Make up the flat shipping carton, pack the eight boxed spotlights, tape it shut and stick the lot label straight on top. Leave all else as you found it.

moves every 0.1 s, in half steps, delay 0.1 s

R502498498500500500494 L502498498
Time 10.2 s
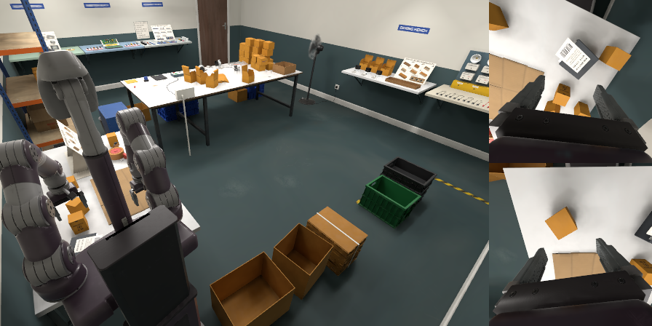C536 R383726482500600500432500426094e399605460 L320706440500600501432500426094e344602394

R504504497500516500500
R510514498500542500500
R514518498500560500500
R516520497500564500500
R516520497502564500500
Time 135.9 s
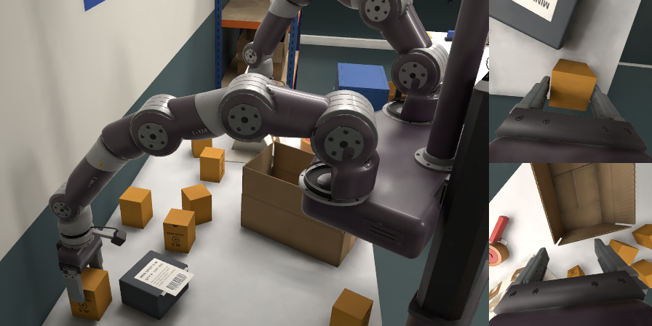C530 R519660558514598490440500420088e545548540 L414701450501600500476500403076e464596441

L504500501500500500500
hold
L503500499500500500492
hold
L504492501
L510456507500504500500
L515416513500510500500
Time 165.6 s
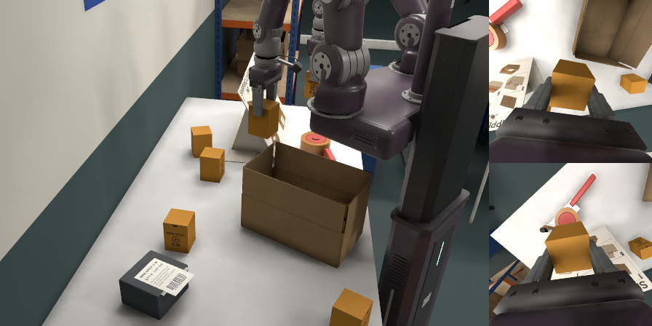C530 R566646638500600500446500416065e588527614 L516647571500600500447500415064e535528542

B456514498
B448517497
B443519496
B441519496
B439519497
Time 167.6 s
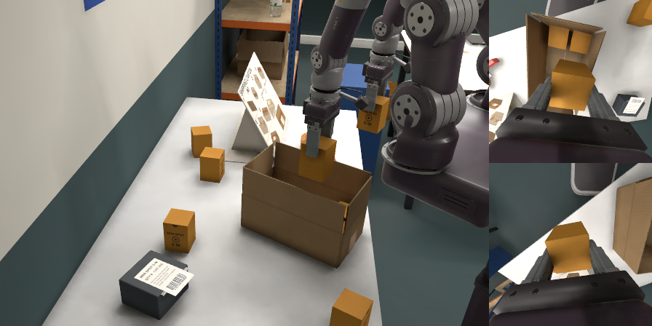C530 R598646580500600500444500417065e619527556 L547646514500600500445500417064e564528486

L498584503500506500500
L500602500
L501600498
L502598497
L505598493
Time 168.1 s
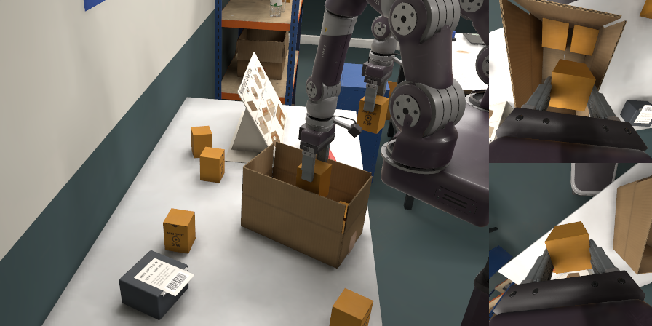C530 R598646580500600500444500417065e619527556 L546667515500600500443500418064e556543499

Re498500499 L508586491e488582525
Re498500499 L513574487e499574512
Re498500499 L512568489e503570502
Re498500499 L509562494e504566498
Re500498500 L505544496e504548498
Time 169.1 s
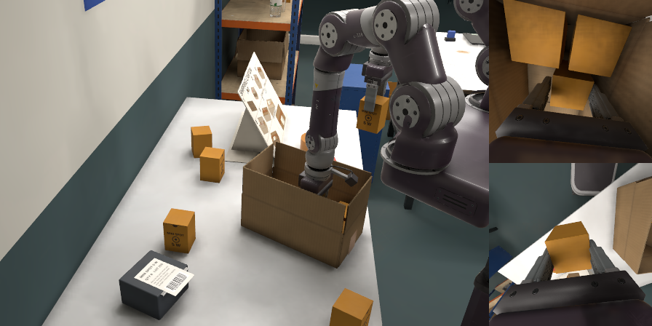C530 R598646580500600500444500417065e619527556 L549698513500600500443500418071e553572505

hold
L501492498
Re499500502 L501454498e501456498
Re498500503 L501414498e502416497
Re499498502 L501394498e509400487
R498496492 L499394497500500500516e521406461
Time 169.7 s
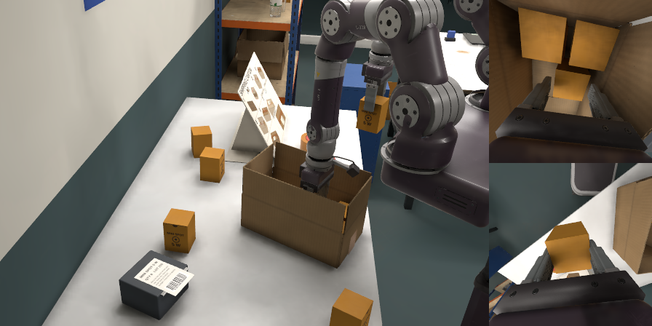C530 R598646580500600500444500417065e619527556 L549688514500600500443500418071e554562505

R475494461503500499500 L496396495
R451490430504500498500 L486402488
R438488414504500498500 L455420470
R434490412504500498500 L428440453
R435492414 L412458445
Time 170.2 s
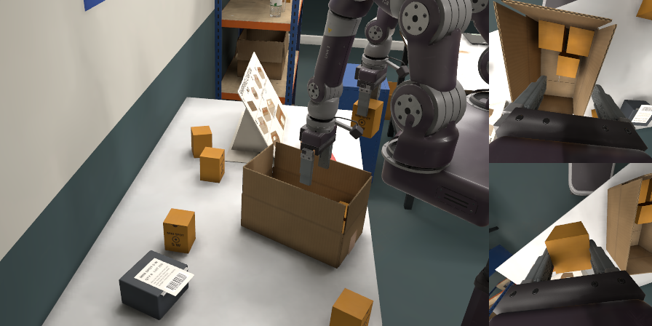C530 R588644566502600504444504418065e611525544 L542660509500600501443501418087e556537488

R435492417501500498500 L406466443
R437494418502500497500 L406470443
R437498416504500498500 L405470440
R435502414503500499500 L405472437
R435506417503500499500 L406472439
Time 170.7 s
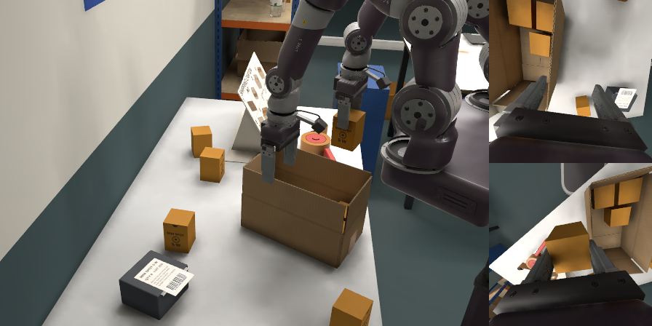C530 R571643546505600507444509418065e603527532 L519652496500600501442501418087e548534477

R436512420503500499500 L405470440499500502500
R441516426501500498500 L412472445
R465510452 L446482466
R490502483 L483492489
hold
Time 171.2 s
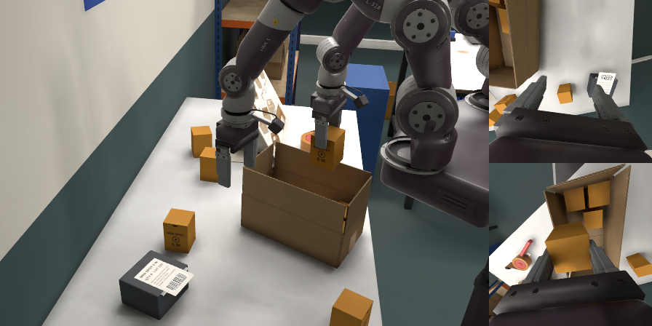C530 R555647527508599510444513418065e594535521 L496646481501600501443501418087e539535468

R506496502502500501500
R504498501
R501498498
hold
hold
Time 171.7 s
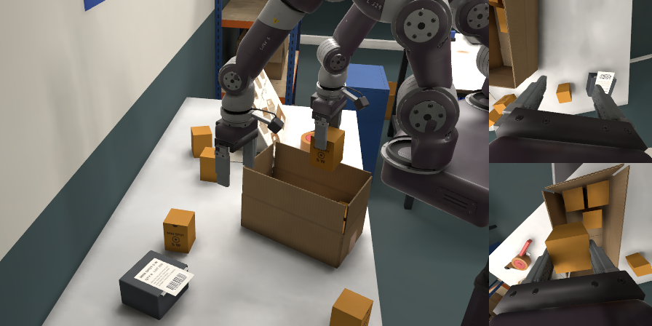C530 R555647527507599510444512418065e594535520 L496646481500600500442500418087e539535468

hold
R505496503 L503496502
hold
hold
hold
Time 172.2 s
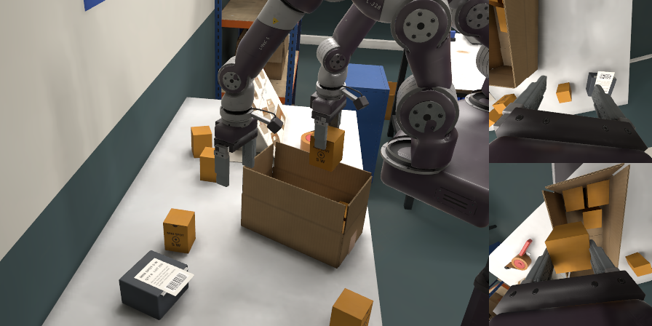C530 R555647528507599510444512418065e594535520 L496646482500600500442500418087e539535468

R504534498
R506570499500502500500
R506586499
R504584501
R509582504
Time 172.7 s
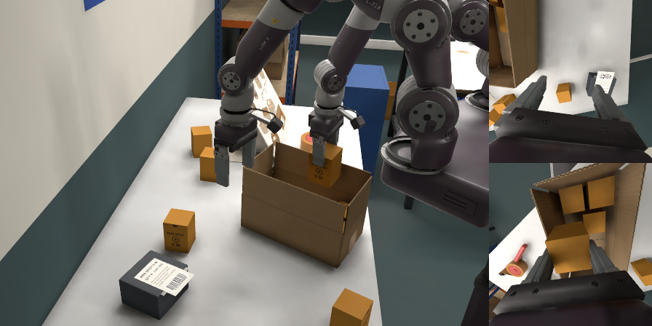C530 R556662527508599510443513419065e587543520 L496646482500600500443500418087e539535468

R512580508499500502500
R509580504
R505580496497500501500 L504498501
R501566474487500508500
R499548458480500515500
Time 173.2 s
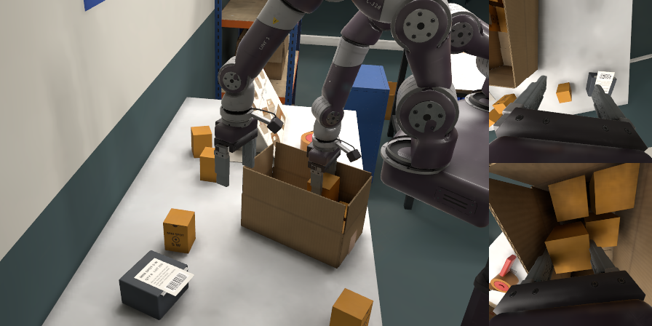C530 R556686526505600506443508419065e577563522 L496646482500600500443500418087e539535469

R499526470
R503510492497500505500
R509504511
R515506520
R511522515
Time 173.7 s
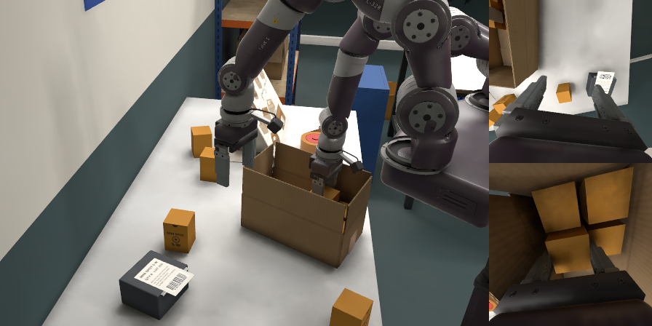C530 R557691525500600500442500418065e576566523 L496646482500600500443500418087e539535469

R507540507
R504536501
R502520497500500500510
R501508498499500502507
hold
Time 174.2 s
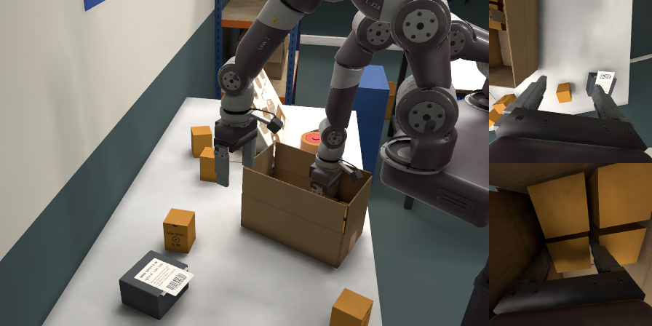C530 R558698525500600500442500418074e574573524 L496646482500600500443500418087e539535468

hold
hold
hold
R503490499
R503454499
R503416499
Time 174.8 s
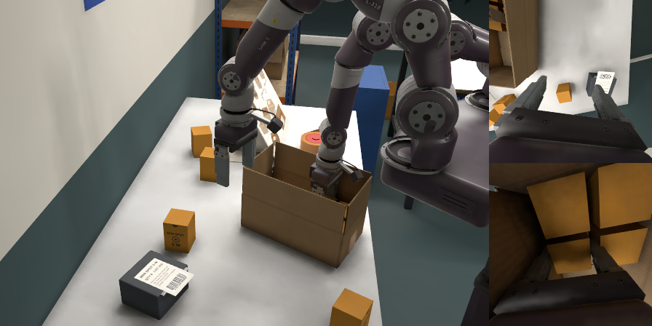C530 R558697525500600500442500418072e575570524 L496646482500600500443500418087e539535469

R503398499
R502394501501500498516
R503396507
R506402516
R517420546499504497500
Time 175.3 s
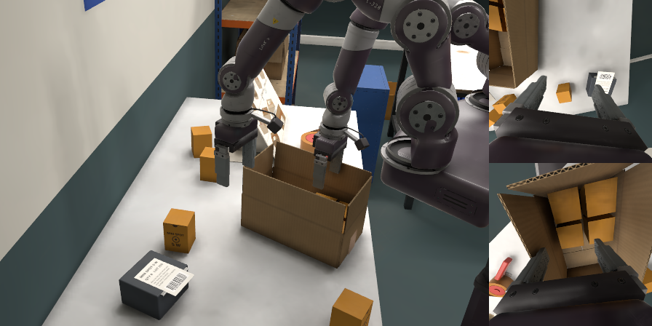C530 R558672526499600500442500418087e583550524 L496646482500600500443500418087e539535469

R529440578499508497500 L505498506
R534456599500508500500 L518504544500504500500
R537466602500508500500 L531512582500506500500
R539472606501508498500 L539516599500508500500
R539474606503508499500 L541516600500508500500
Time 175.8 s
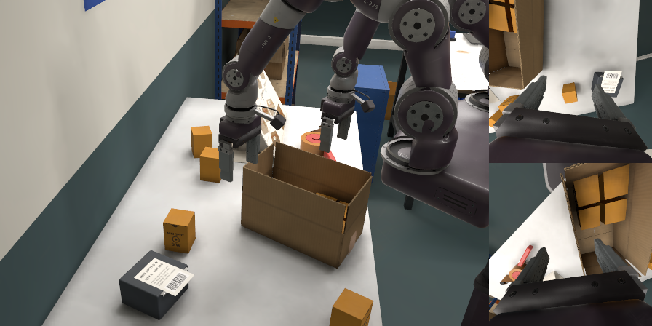C530 R565657546499600499438499422088e594537537 L499647491500600500441500420087e540536474

R538474604503508499500 L539516599500508500500
R538474604501508498500 L539516599502510501500
R537476605501508498500 L539516599503510499500
R539478606501508498500 L538516601503508499500
R539478606503508499500 L538516601503508499500
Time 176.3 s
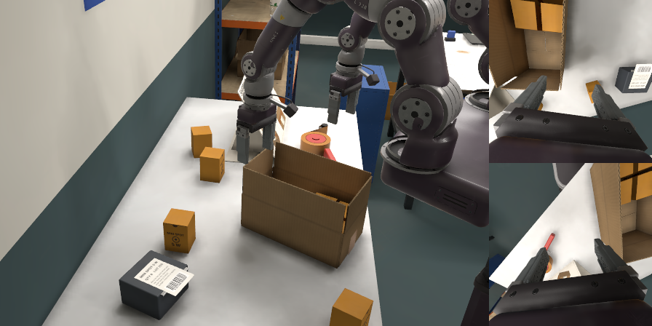C530 R574650574499600499432499426088e605534553 L509652518500600499434499425087e543541490

R539476606503508499500 L538516601502508501500
R537476605502508497500 L538514601502508501500
R538478604502508497500 L538516601503510499500
R539476606503510499500 L537516602503510499500
R537476605503510499500 L538516601503508499500
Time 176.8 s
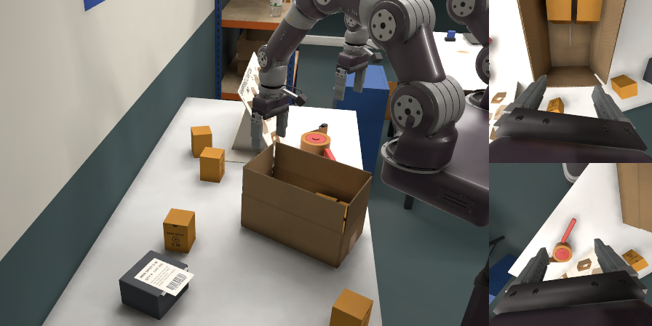C530 R584645602500600499427499431088e614537566 L519657546500600499429499430087e548550506

R537474605503508499500 L538516601503508499500
R535476594501506498500 L533516593503508499500
R523484559 L521510558
R510494521503502499500
L501498498
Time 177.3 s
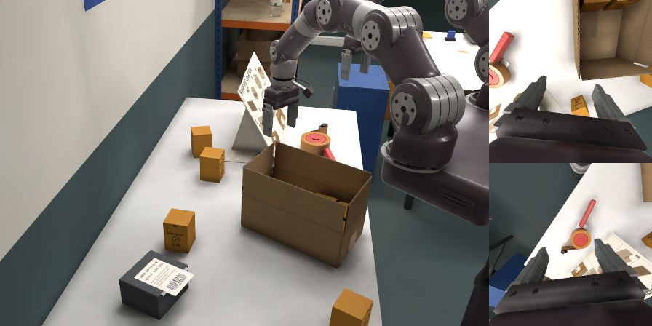C530 R593639627500600499423499436088e620543577 L528661570500600499424499435087e553564519

hold
R499496497
R500498500 L500498500500502500500
B501500503
B505500512
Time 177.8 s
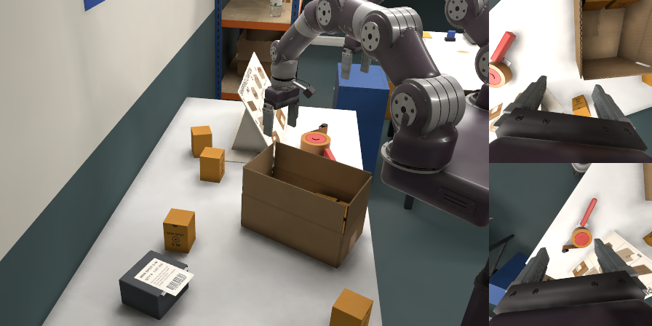C530 R593639628500600500423500436088e620543577 L528661570500600500424500435087e553564519

B510500524
B514501537
B518501548
B522501558
L501498496 B526501566
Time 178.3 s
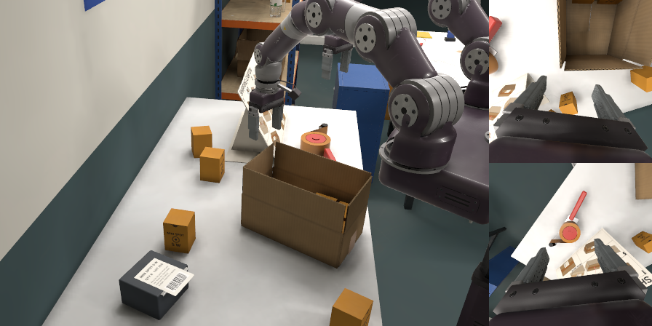C530 R573639627500600500430500428088e605543579 L515661563500600500431500428087e544564515

B528502571
B529502574
B529502575
B529502575
B527502572
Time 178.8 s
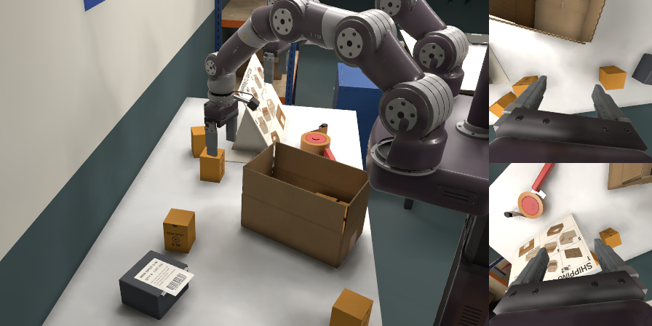C530 R523639616500600500452500412088e567543579 L484661539500600500453500412087e525564500

B525502565
B522501556
B518500547
B513500536
B509501523
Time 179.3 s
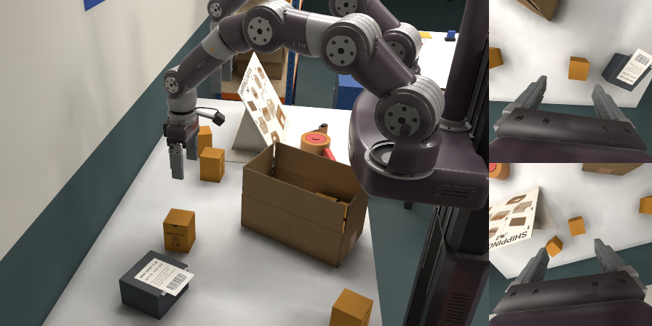C530 R483639596500600500473500404088e535543570 L463661512500600500474500403087e513563484

B504500510
hold
hold
hold
hold
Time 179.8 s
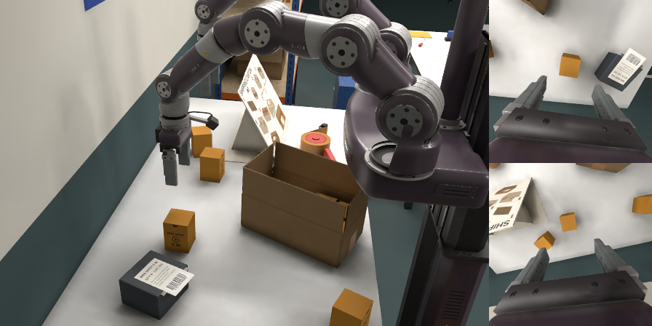C530 R478639592500600500477500403088e530543568 L461661507500600500478500402087e511563481

hold
hold
hold
hold
R504540498 L504542498
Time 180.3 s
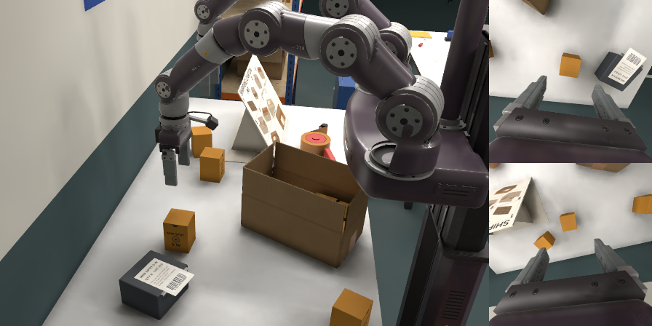C530 R477639592500600500477500403088e530543568 L460661507500600500478500402087e511564481

R501584498 L503586499
R501604498 L501604498
R501602498 L500594500
R504602498 L504558498
R505600496
